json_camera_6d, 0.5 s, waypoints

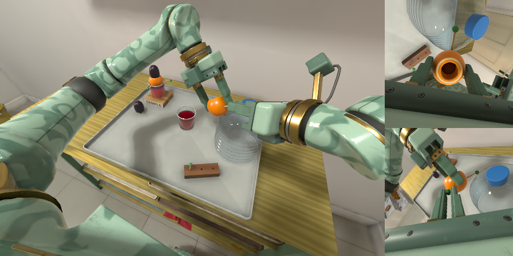R 98 -47 347, -49 -27 83, 87 -8 48, 9. L 70 -66 425, 47 83 31, 66 -10 -74, 59. Base. Head 26 48. Camera 491, 0 -67 -74
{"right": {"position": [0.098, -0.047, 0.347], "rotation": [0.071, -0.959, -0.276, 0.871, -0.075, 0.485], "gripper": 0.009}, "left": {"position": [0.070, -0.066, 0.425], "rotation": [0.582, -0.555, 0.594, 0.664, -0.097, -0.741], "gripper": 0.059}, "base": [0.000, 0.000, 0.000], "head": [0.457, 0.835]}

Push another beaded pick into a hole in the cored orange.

{"right": {"position": [0.094, -0.047, 0.359], "rotation": [0.071, -0.959, -0.276, 0.871, -0.075, 0.486], "gripper": 0.005}, "left": {"position": [0.070, -0.066, 0.425], "rotation": [0.582, -0.554, 0.594, 0.664, -0.098, -0.742], "gripper": 0.057}, "base": [0.000, 0.000, 0.000], "head": [0.456, 0.834]}
